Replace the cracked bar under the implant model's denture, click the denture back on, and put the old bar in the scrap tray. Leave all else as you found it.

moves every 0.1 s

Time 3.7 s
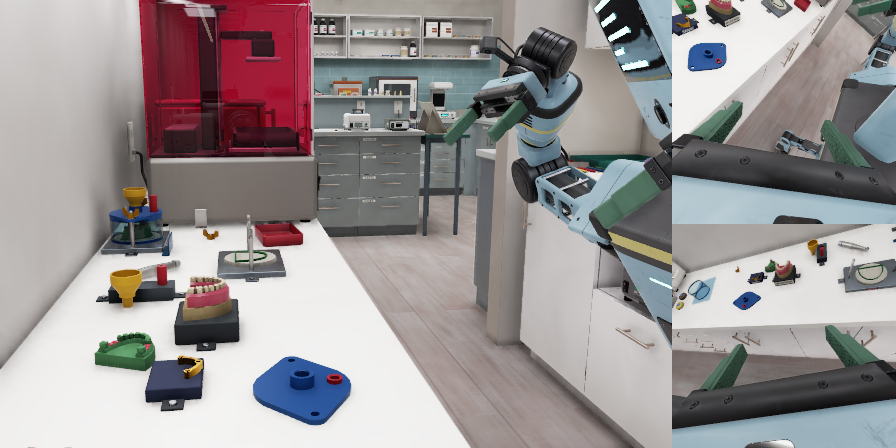C512 R551522508433564461459512590110e603545578 L571528395470563572584481551110e595552305

hold
B500499500
B501495501
B502490502
B504485503
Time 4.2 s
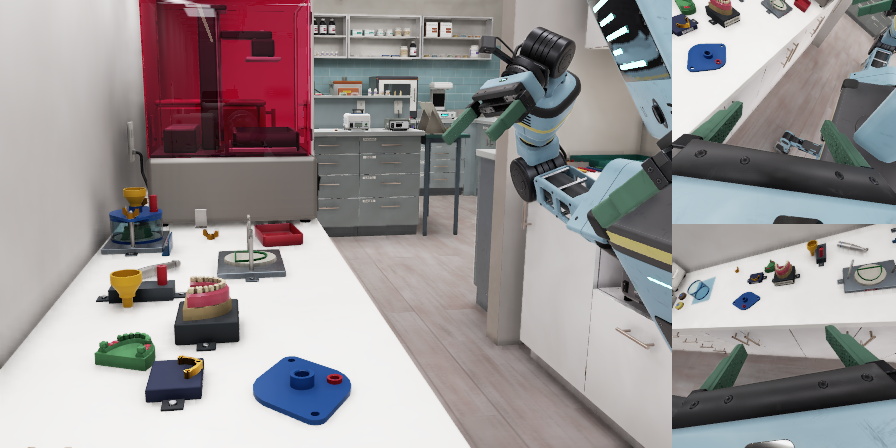C512 R550522509433564461459512590110e602545580 L571528397470563572584481551110e595552307

B505480504
B506476504
B506472505
B507469506
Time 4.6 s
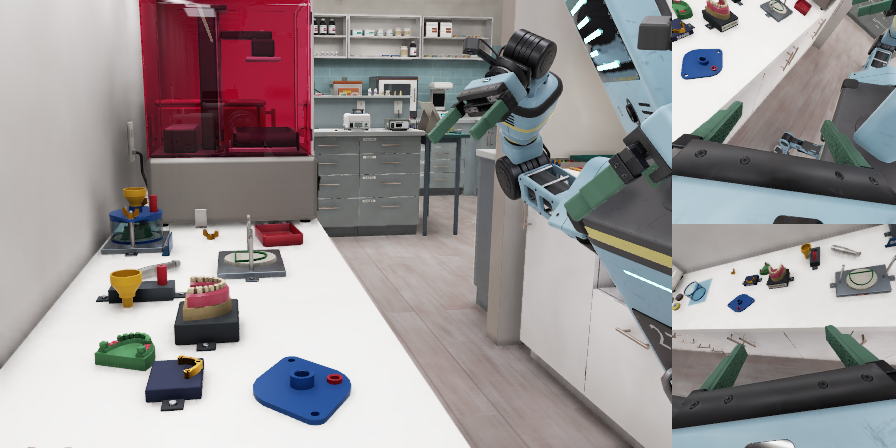C512 R544522517434564461458512590110e596545589 L567528405469563571583481552110e592552316

B508467506
B508465506
B508464507
B509464507
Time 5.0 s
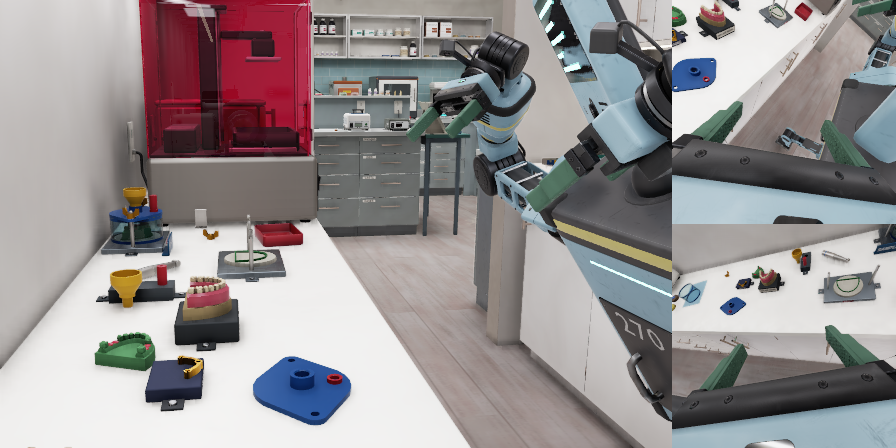C512 R537522528435564459456512589110e586545602 L562528416468563571582481554110e588552329

B509464507
B508464507
B508466506
B507468506
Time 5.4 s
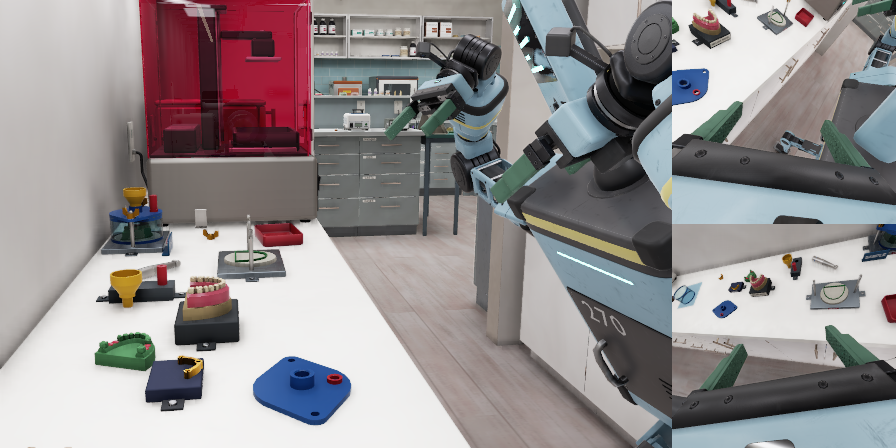C512 R528522542436564458454512588110e576545615 L555528431466563570581481556110e583552342

B507471505
B506475505
B505479504
B504483503
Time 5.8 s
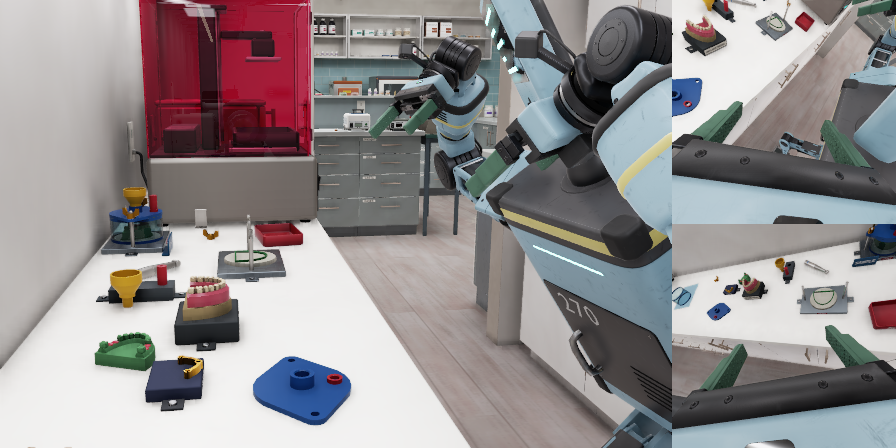C512 R522522550436564457453512587110e569545624 L550528439466563570580481557110e580552352

B503487502
B501492502
hold
hold
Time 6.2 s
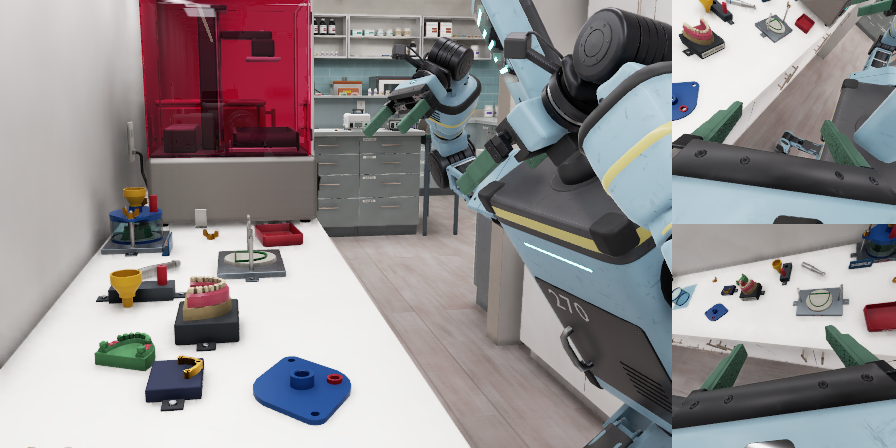C512 R519522554437564456452512587110e566545627 L548528443465563569580481557110e579552355

hold
hold
hold
hold
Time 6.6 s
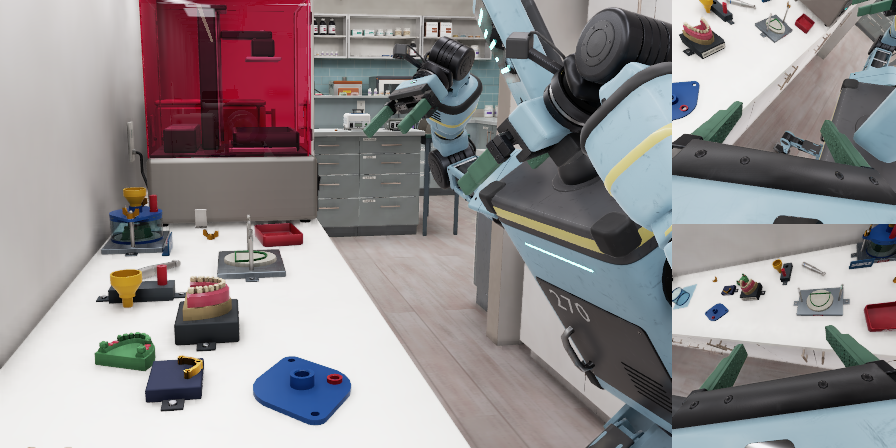C512 R519522553437564456452512587110e566545627 L549528443465563569580481557110e579552355

hold
R498501500498499500475
R496502499496497500500
R493503499492495500500
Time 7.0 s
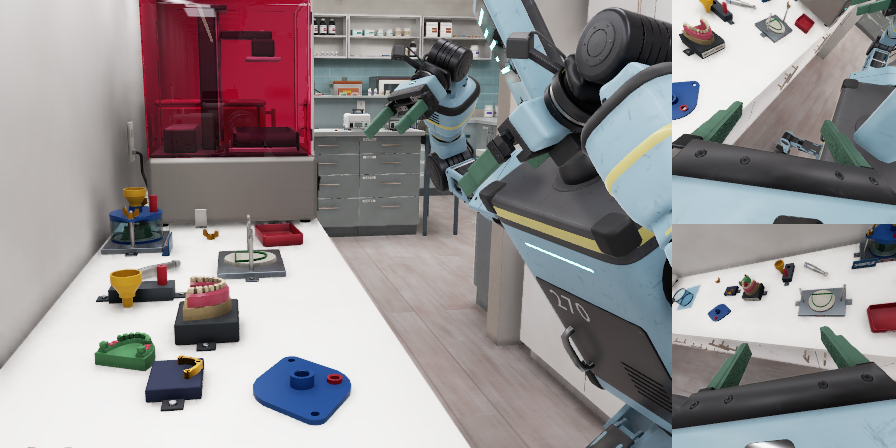C512 R519522553437563455451513586097e565548627 L549528443465563569580481557110e579552355

R491504498488493500500
R488505496486491500500
R487506494485491499500
R486506490484491498500
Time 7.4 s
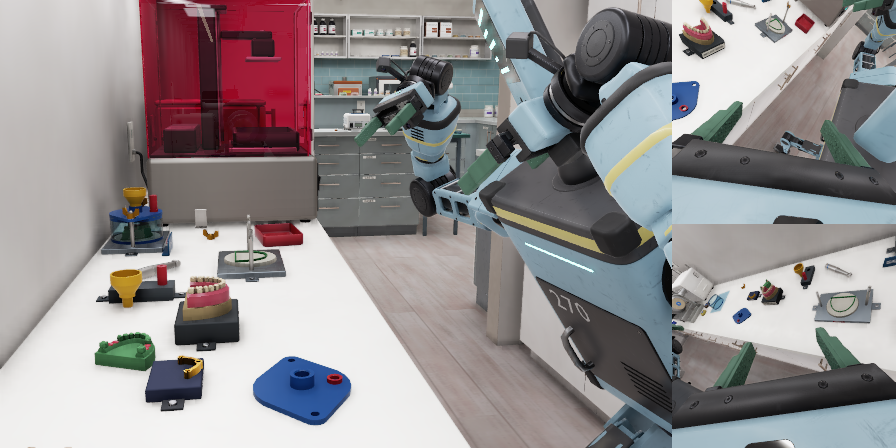C512 R514525551445552435441531575085e555564624 L549528443465563569580481557110e579552355

R486506486484491498500
R484507478484492496500
R483508470485494493500
R485507464490497493500
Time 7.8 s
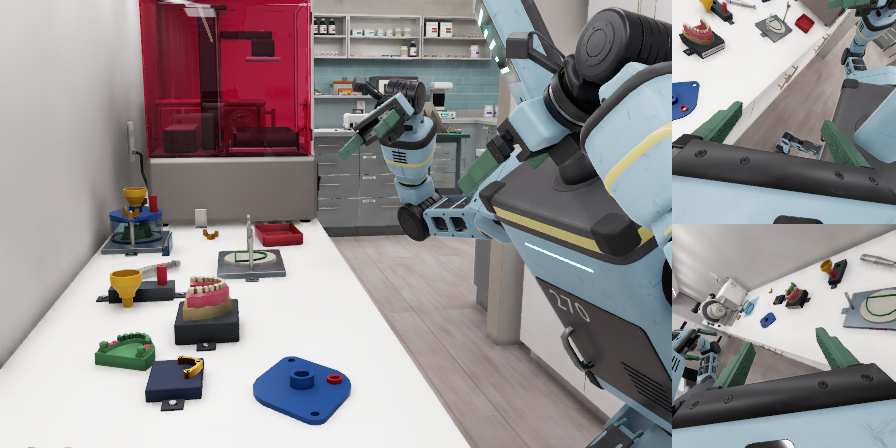C512 R508527544455539420436549559085e549575620 L549528443465563569580481557110e579552355

R488505462496499493500
R491504466499500494500
R494503474500501495500e511462509
R496503485501502497500e501479502
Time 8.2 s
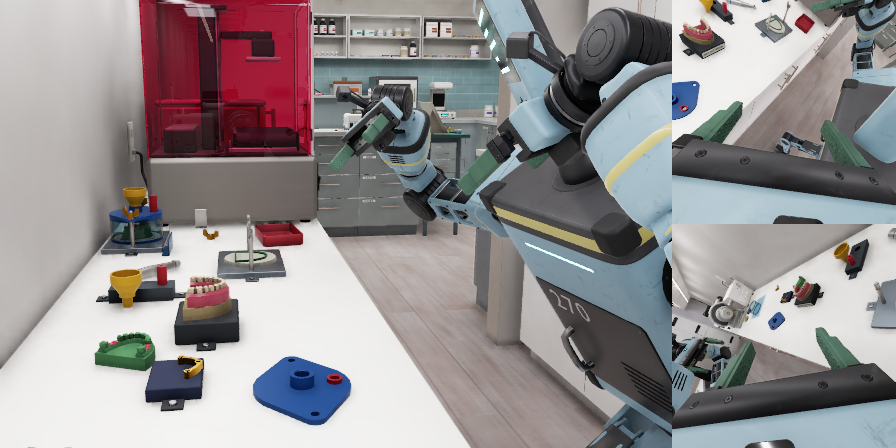C512 R503530528460539417441559556085e552561623 L549528443465563569580481557110e579552355

R496502489501502498500e484498492
R496502487502502498500e472508486
R496502486502502497500e469510483
R497502487502502497500e473506483
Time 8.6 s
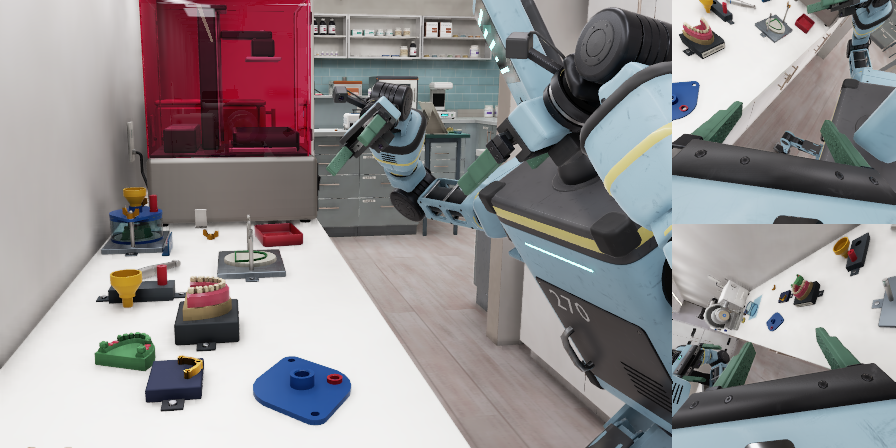C512 R502531523459542419445560558085e543563618 L549528443465563569580481557110e579552355

R497501487502502498500
R495503479503503497500
R491506465507506494500
R488508455510508493500
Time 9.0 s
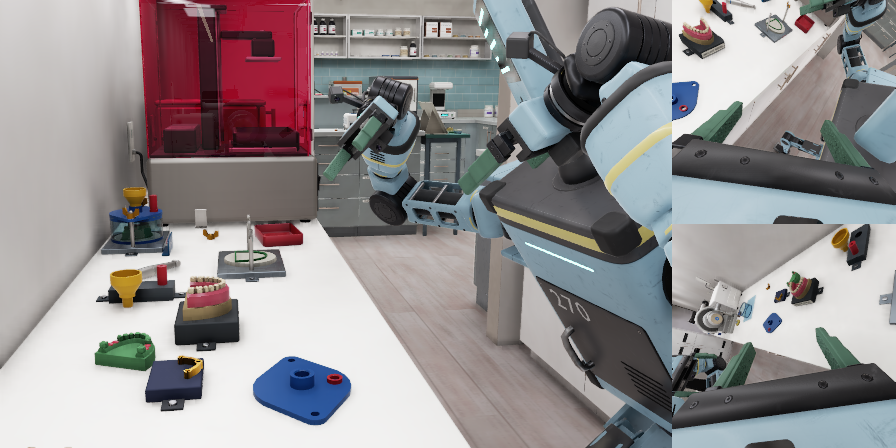C512 R499533513458549424452559565085e528562606 L549528443465563569580481557110e579552355

R487509451513509494500
R486510453514510495500
R484511455514511496500
R481513457514511498500
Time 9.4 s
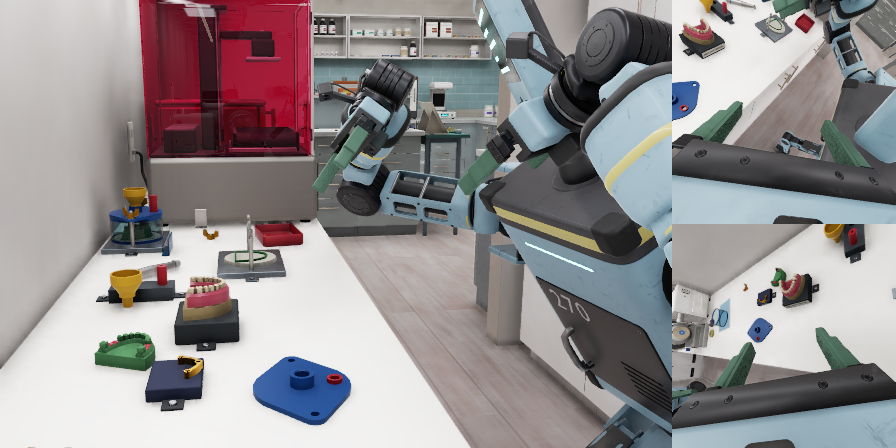C512 R493538492453567442467548582085e511551581 L549528443465563569580481557110e579552355

R478514459515511499500
R474516461515510501500
R470518464515509504500e494482455
R465521468514509508500e497486461
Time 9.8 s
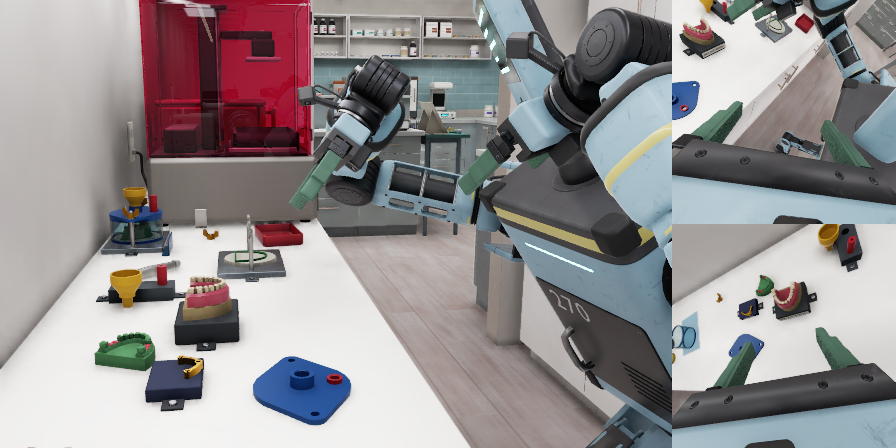C512 R482545475444576467480527594085e506542558 L549528443465563569580481557110e579552355

R460522473512507511500
R458523478510505513500
R456526485509503514500
R459523491507501514500
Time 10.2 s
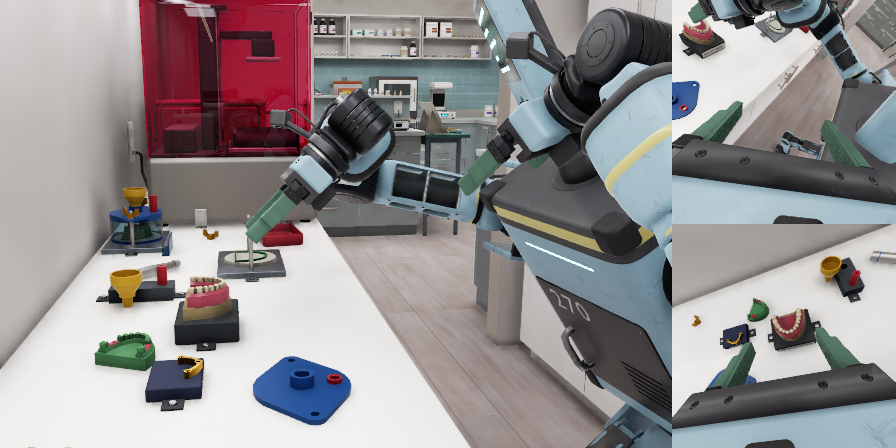C512 R465554465428568485486507599085e506542545 L549528443465563569580481557110e579552355

R466519496504500513500
R476513498502499510500
R485509500501499506500
R492505500
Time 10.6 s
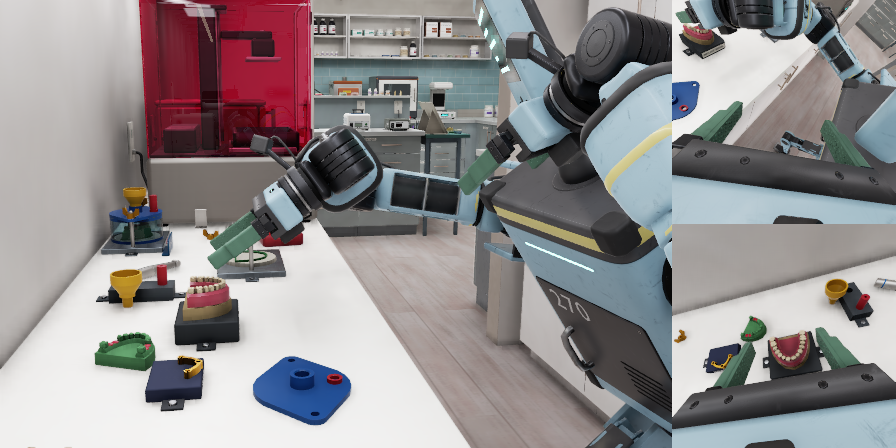C512 R455560463419558488485500599085e505546544 L549528443465563569580481557110e579552355

R496502500500500501500
hold
hold
hold
hold
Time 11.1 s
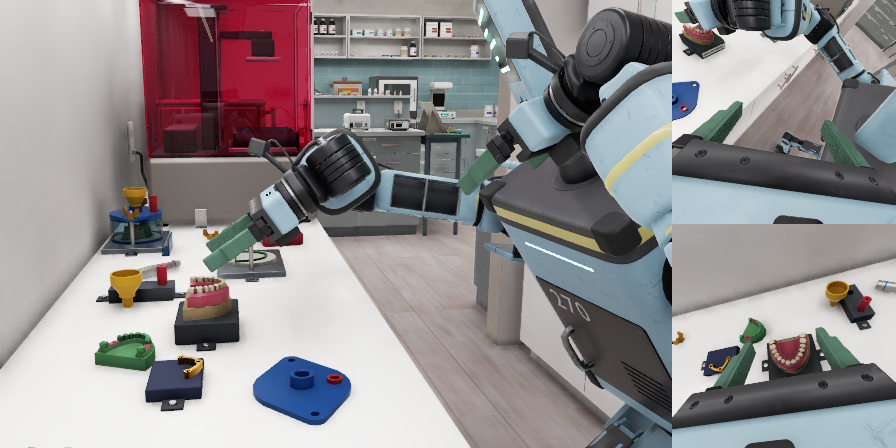C512 R453561463418557488485500599085e505546544 L549528443465563569580481557110e579552355

R496506500
R492512500
R487520499
R486523499
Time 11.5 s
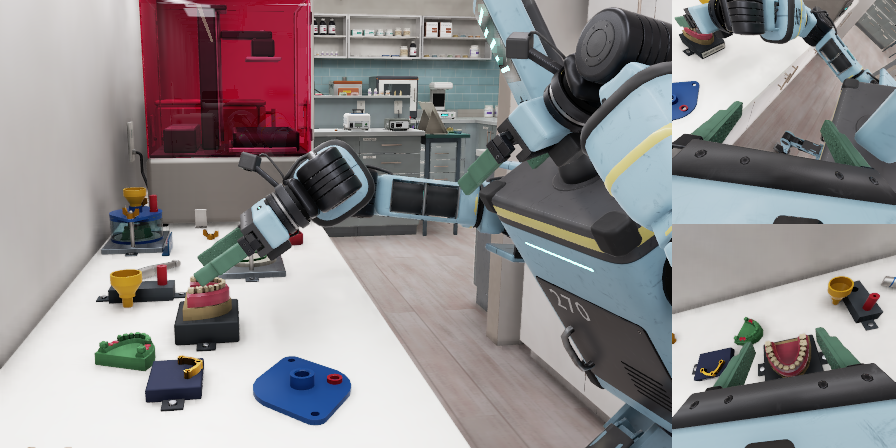C512 R449567463419557488485500599085e505549544 L549528443465563569580481557110e579552355

R491520499
R497514500
hold
R500502500
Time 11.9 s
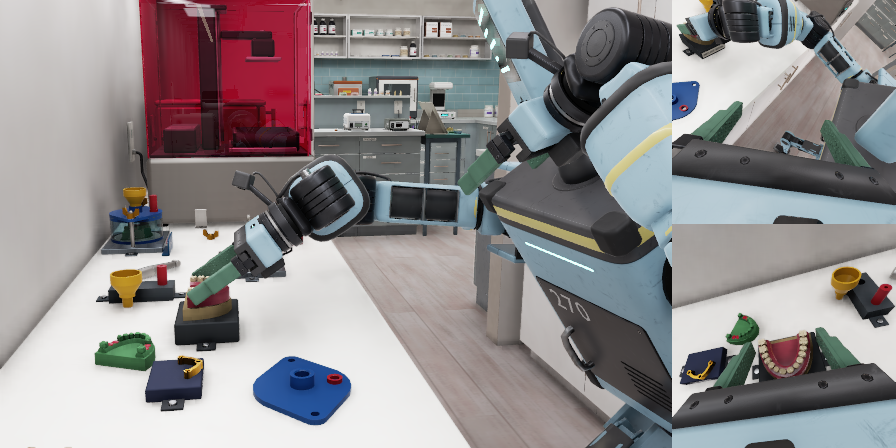C512 R448572463419557488485500599085e504553544 L549528443465563569580481557110e579552355

hold
R500500500500500500460
R500500500500500500460
R500500500500500500460
R500500501500500500460
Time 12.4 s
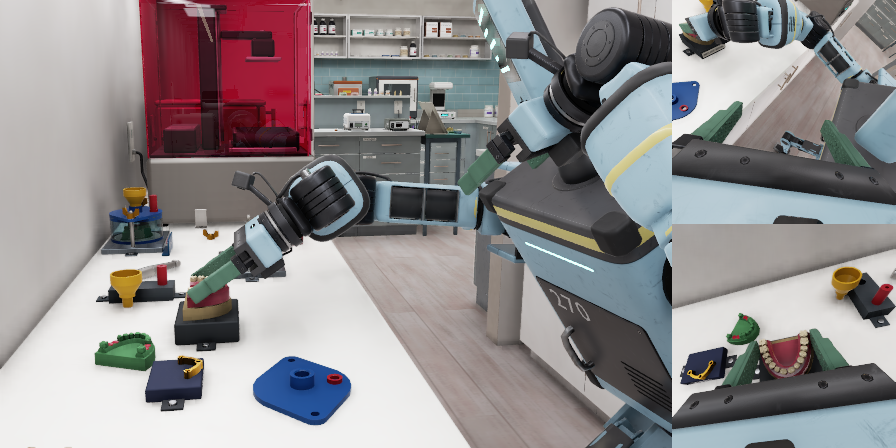C512 R448572463419557487485500599069e504553544 L549528443465563569580481557110e579552355

R500500501500500500490
R500500501500500500490
R500500501500500500490
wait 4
R500497501
R500493501
R500489501
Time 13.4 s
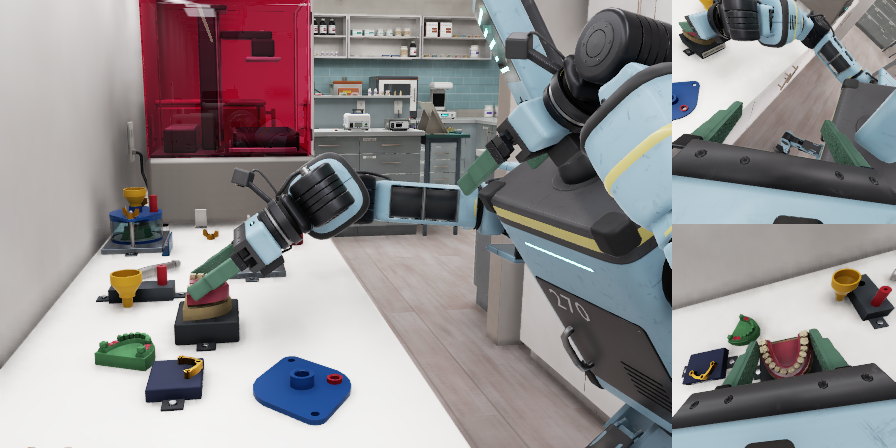C512 R448570463419557487485500599069e504552544 L549528443465563569580481557110e579552355

R501488500
R500488499
R500487499
R500488500
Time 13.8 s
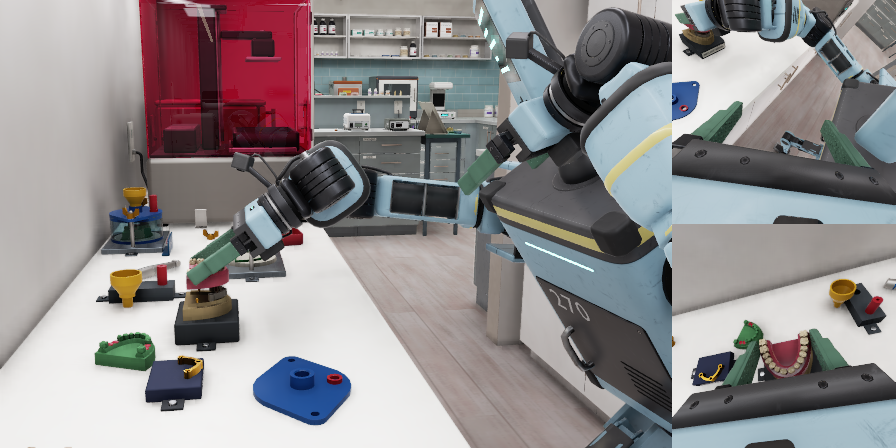C512 R448565463419557487485500599069e505549544 L549528443465563569580481557110e579552355

R500490500
hold
hold
R501500500
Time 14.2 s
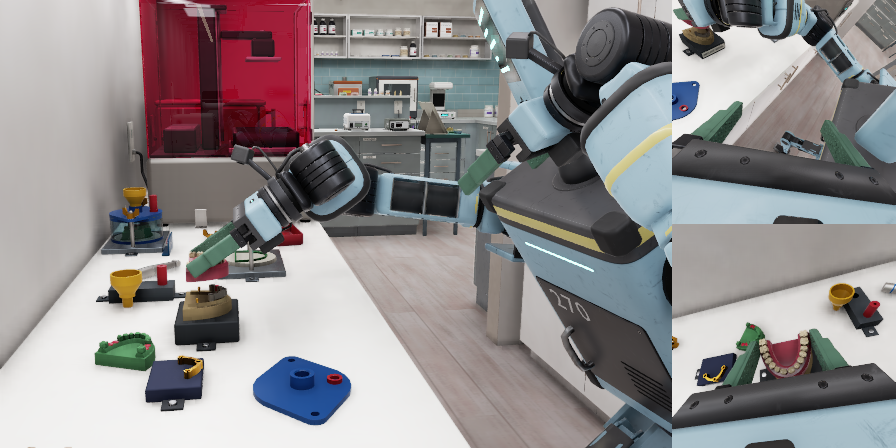C512 R448563463419557487485500599069e505548543 L549528443465563569580481557110e579552355

hold
hold
R505499501
R513499502e500496504
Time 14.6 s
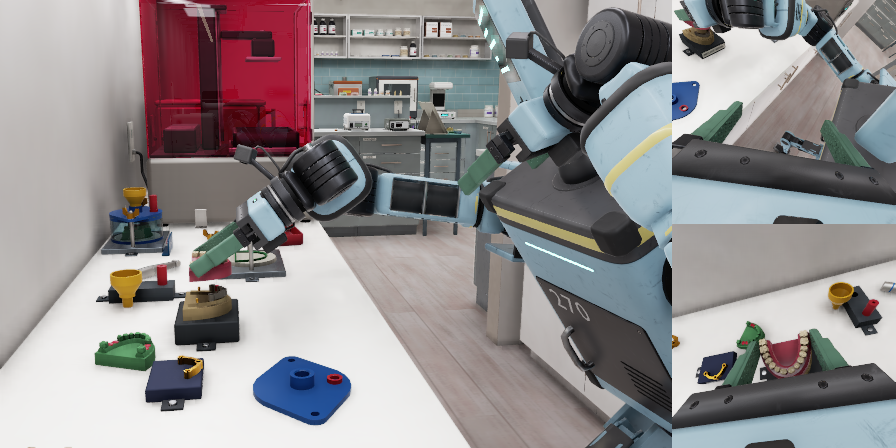C512 R449563463419557487485500599069e505548544 L549528443465563569580481557110e579552355

R525499504e501494509
R535501505e500498507
R540504506500500500500e500501507
R539518506e499508506
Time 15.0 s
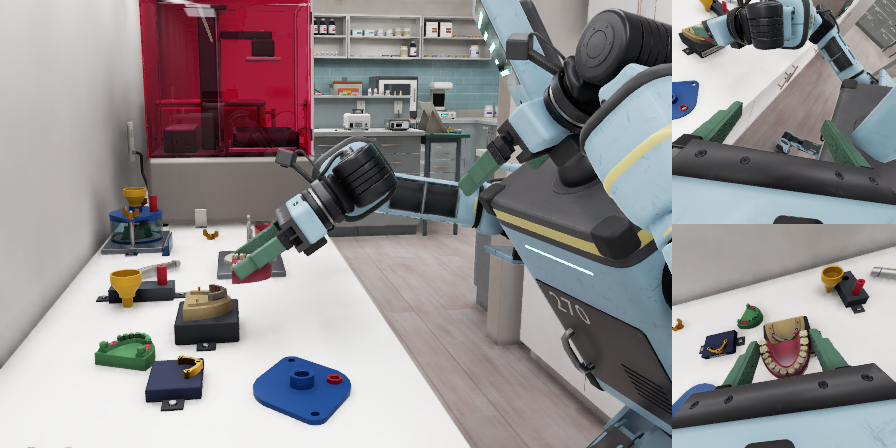C512 R465564465418556487484500599069e505548547 L549528443465563569580481557110e579552355

R525523504
R511535502
R502533500
R500527499
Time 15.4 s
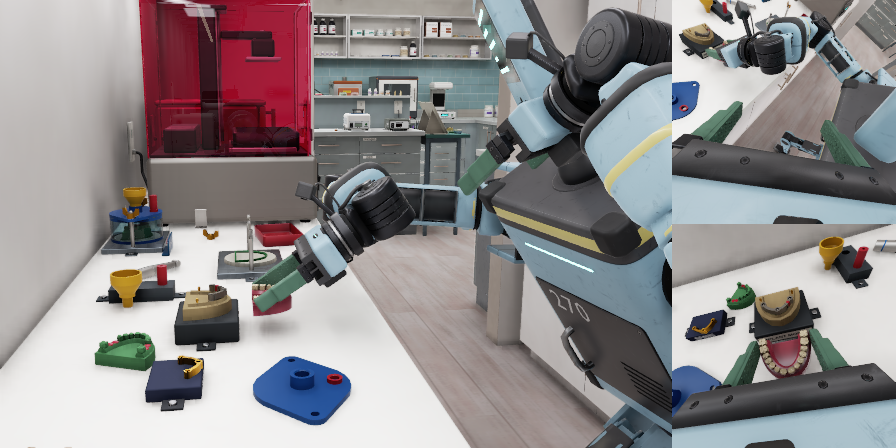C512 R469578466419557487484500599069e504553548 L549528443465563569580481557110e579552355

R500519499
R500513500
R500510500
R500508500
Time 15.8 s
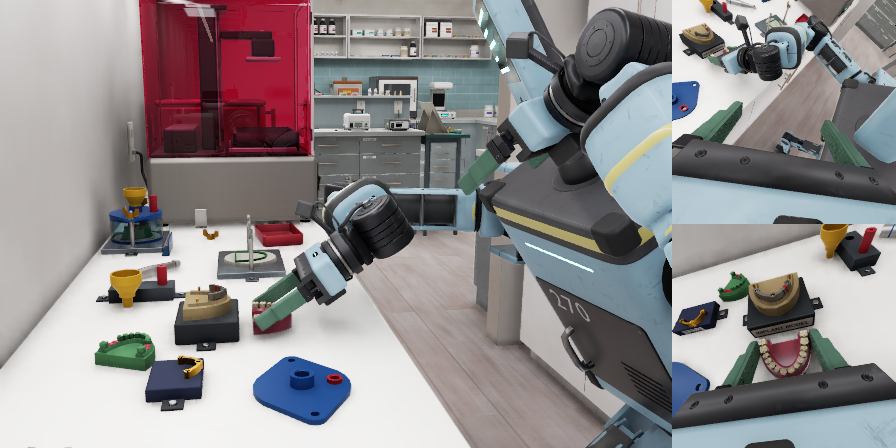C512 R469583466419557487484500599069e504557549 L549528443465563569580481557110e579552355

R500505500
hold
hold
R500500500500500500517
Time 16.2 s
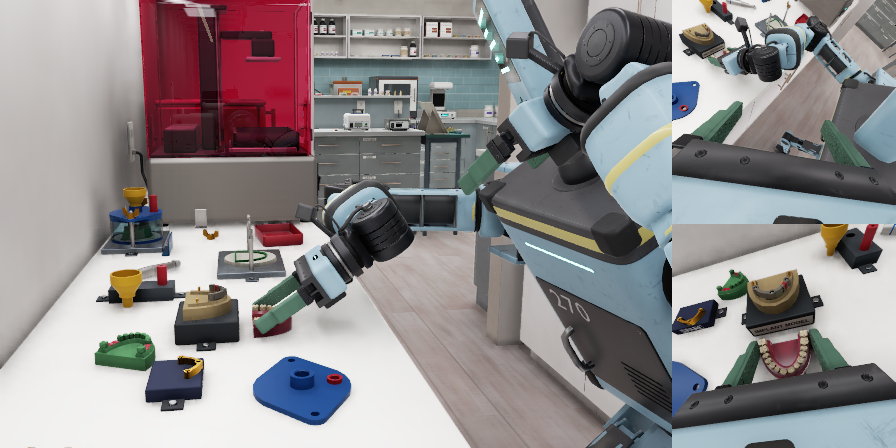C512 R469584466419557487484500599070e504558549 L549528443465563569580481557110e579552355

hold
R500500500
hold
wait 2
R500494500
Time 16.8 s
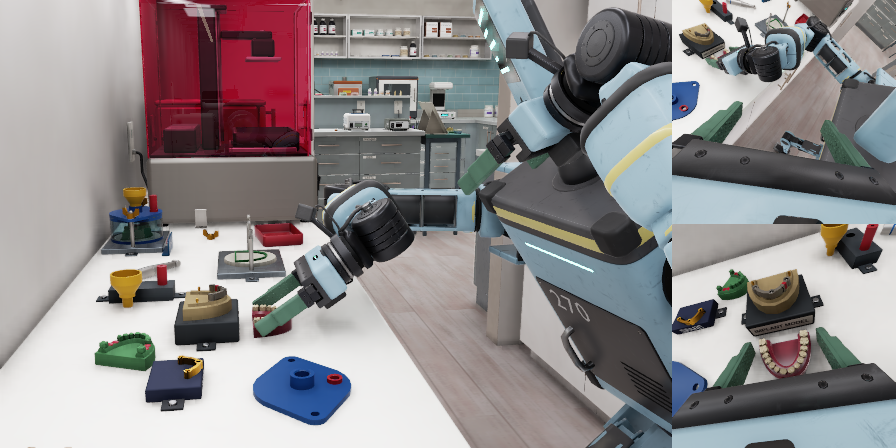C512 R469584466419557487484500599086e504558549 L549528443465563569580481557110e579552355

R500487500
R500475500
R497465500
R486464498
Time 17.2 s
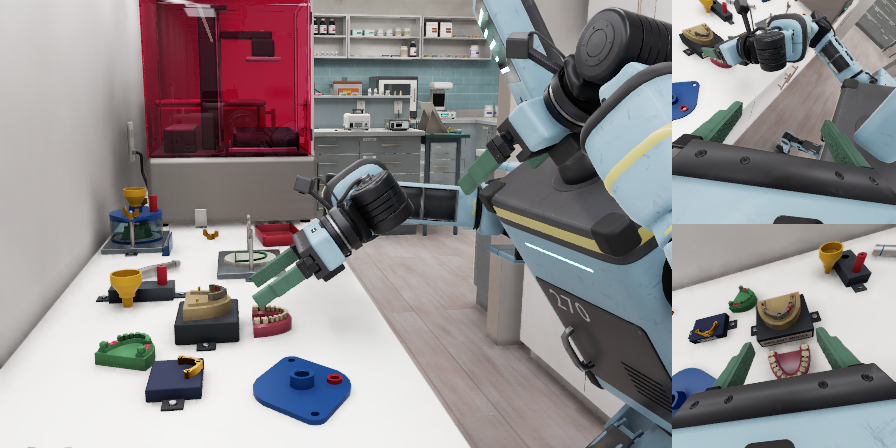C512 R468572466419557487484500599086e504553548 L549528443465563569580481557110e579552355

R475469496500500500479
R472481496
R476490497
R484496498
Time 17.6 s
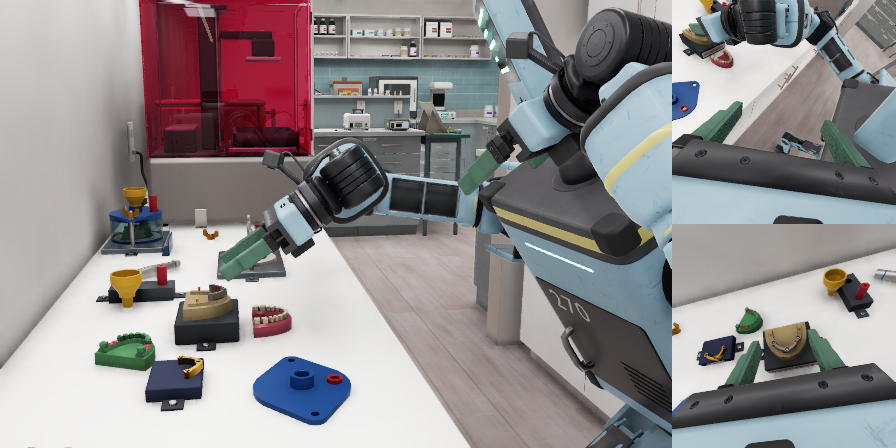C512 R457565464419557487485500599065e505548546 L549528443465563569580481557110e579552355

R491498499
R496500499
R498500499
hold
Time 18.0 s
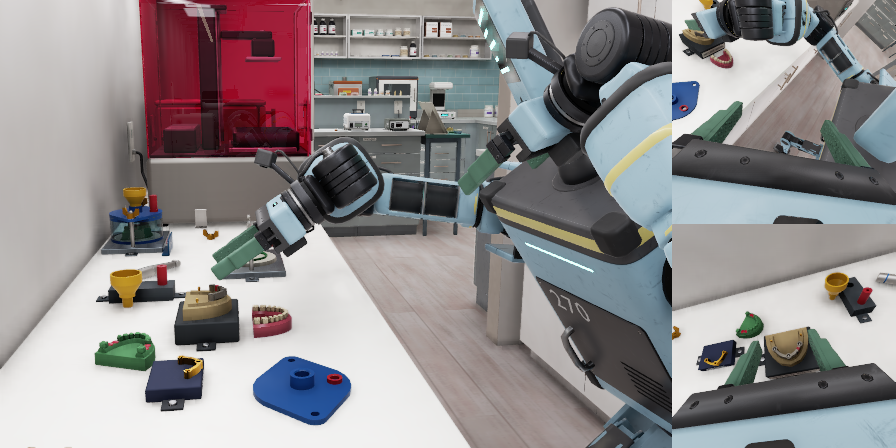C512 R455564464419557487485500599065e505548546 L549528443465563569580481557110e579552355

hold
hold
R497504500
R494508499
R492512499
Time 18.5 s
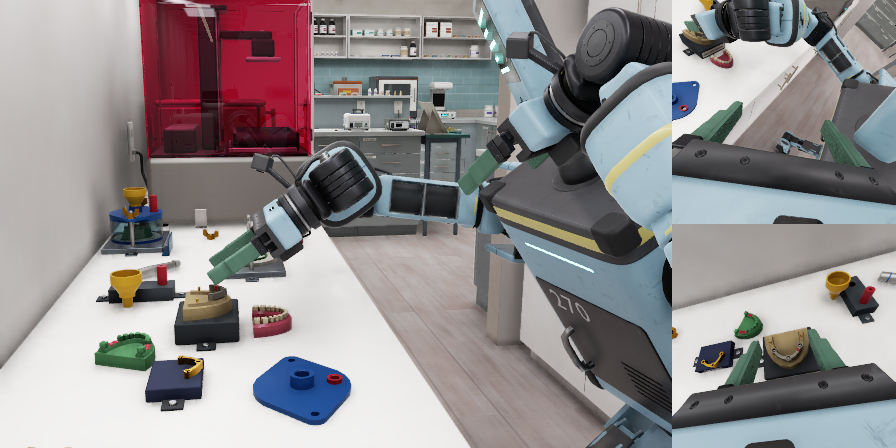C512 R454567464418556487485500599065e504549546 L549528443465563569580481557110e579552355

R493514499
R496513500
R499509500
hold
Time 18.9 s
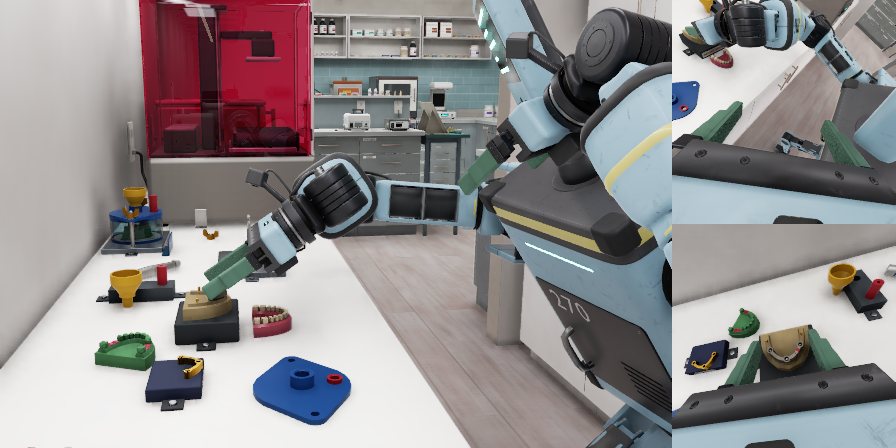C512 R452571464418557487485500599065e504552546 L549528443465563569580481557110e579552355

R500502500
R500501500500500500460
R500500500500500500460
R500500500500500500460
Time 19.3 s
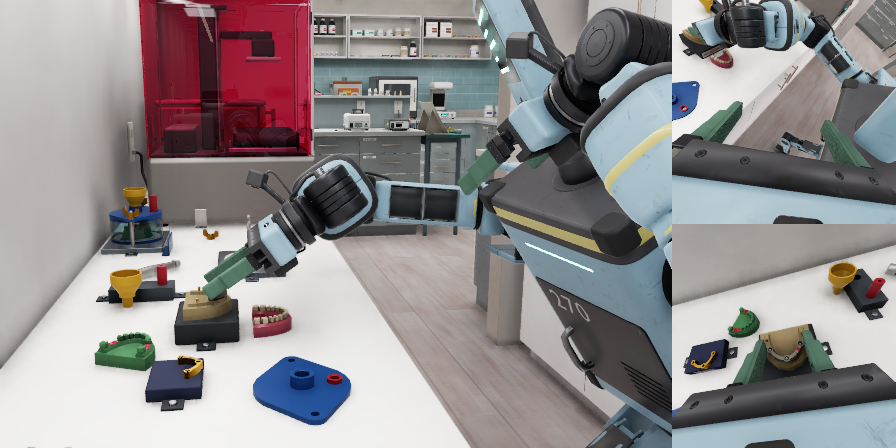C512 R452572463418556487484500599050e504552546 L549528443465563569580481557110e579552355

R500500500500500500460
R500500500500500500490
R500500500500500500490
R500500500500500500490
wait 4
R500495500e501492501
R500489500e501490501
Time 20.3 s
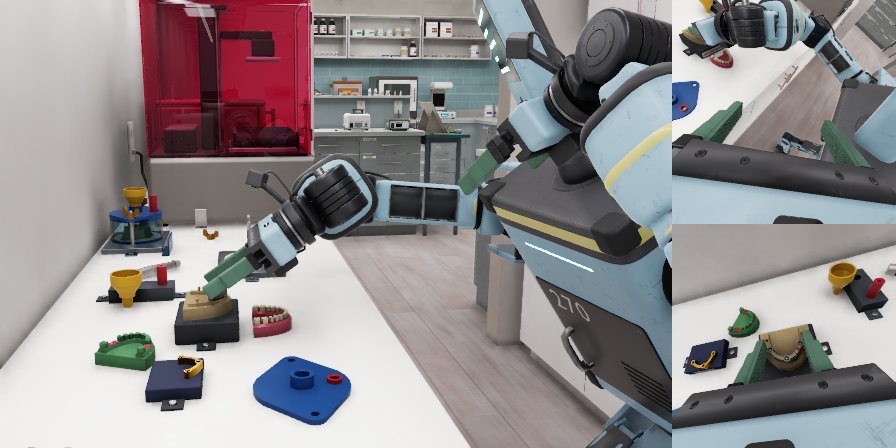C512 R452571464418556487484500599049e504551546 L549528443465563569580481557110e579552355

R500482503
R501477507
R502468519
R503468532500501499500
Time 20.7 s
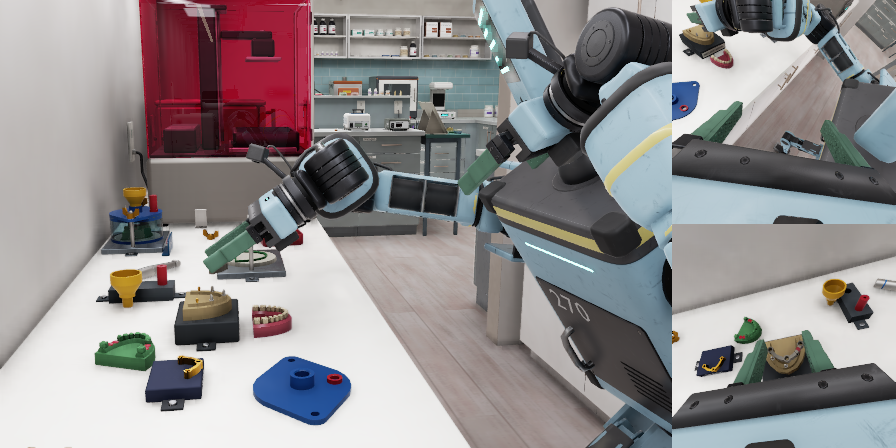C512 R453561467418556487484500599049e505546549 L549528443465563569580481557110e579552355

R502477545
R503489552500501499500
R503497556501502499500
R503500556501502499500
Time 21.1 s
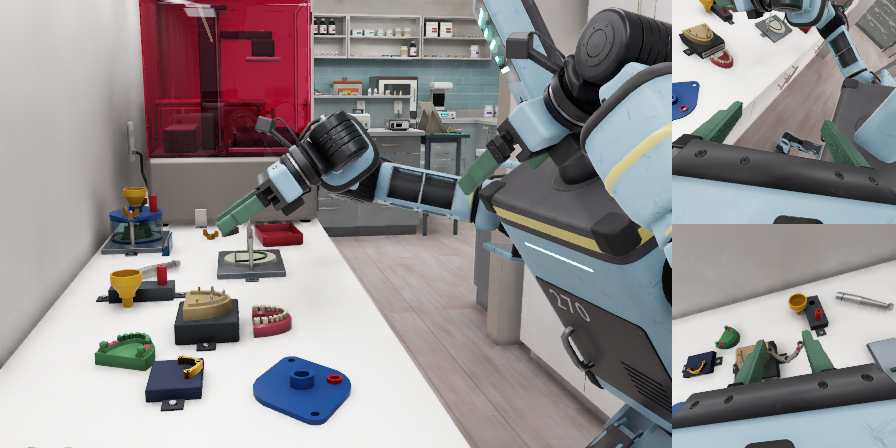C512 R454554489419558489486500599049e507545567 L549528443465563569580481557110e579552355

R503501554500502498500
R503500555500502498500e520502547
R504500555500502499500
R504500556500502499500
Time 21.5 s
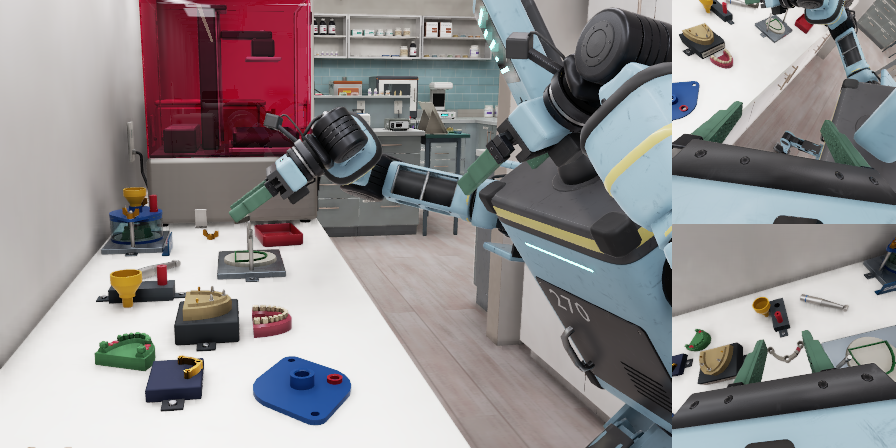C512 R455554513420559491489500599049e515547588 L549528443465563569580481557110e579552355

R503501556500502498500
R503501554
R503501554501502499500
R504500555501502499500
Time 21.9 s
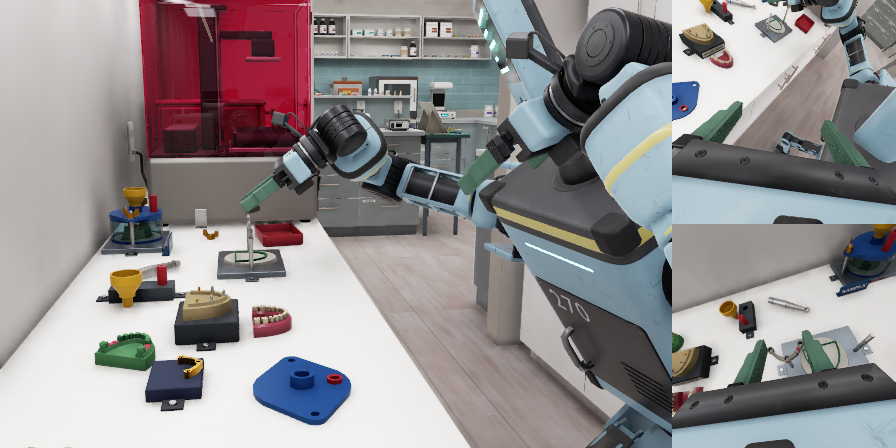C512 R456555534421560493491500600049e528550605 L549528443465563569580481557110e579552355

R504500555500502498500
R503500556500502498500
R503500555500502499500
R503500555500502499500
